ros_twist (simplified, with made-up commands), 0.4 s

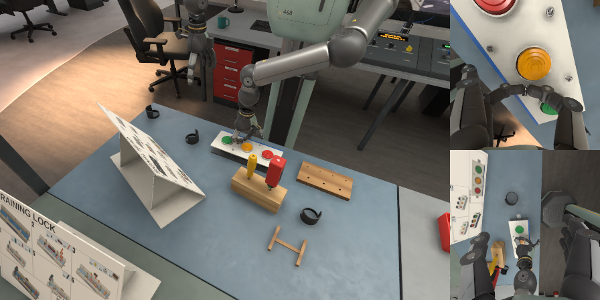R 444 -276 317, 0 1 -100, -100 -1 0, 126, tips 0 -73 145, 23 71 147, 0 71 147, -23 71 147. L 458 -72 51, 0 -1 -100, 85 -53 0, 2, tips 0 12 129, 23 -86 142, 0 -8 131, -23 -84 143. Base. Camera 1144 155 759, -62 -28 -73, -44 90 2

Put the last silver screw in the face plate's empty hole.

right_twist: {linear: {x: 0.000, y: 0.000, z: 0.000}, angular: {x: 0.00, y: 0.00, z: 0.00}}
right_gripper: {position: 0.126}
right_thumb: {thumb_x: 0.000, thumb_y: 0.000, thumb_z: 0.000}
right_index: {index_x: 0.000, index_y: 0.000, index_z: 0.000}
right_middle: {middle_x: 0.000, middle_y: 0.000, middle_z: 0.000}
right_ring: {ring_x: 0.000, ring_y: 0.000, ring_z: 0.000}
left_twist: {linear: {x: -0.004, y: -0.003, z: 0.065}, angular: {x: 0.00, y: 0.00, z: -0.24}}
left_gripper: {position: 0.000}
left_thumb: {thumb_x: 0.000, thumb_y: 0.000, thumb_z: 0.000}
left_index: {index_x: 0.000, index_y: 0.000, index_z: 0.000}
left_middle: {middle_x: 0.000, middle_y: 0.000, middle_z: 0.000}
left_ring: {ring_x: 0.000, ring_y: 0.005, ring_z: 0.003}
cmd_vel: {linear: {x: 0.000, y: 0.000}, angular: {z: 0.000}}
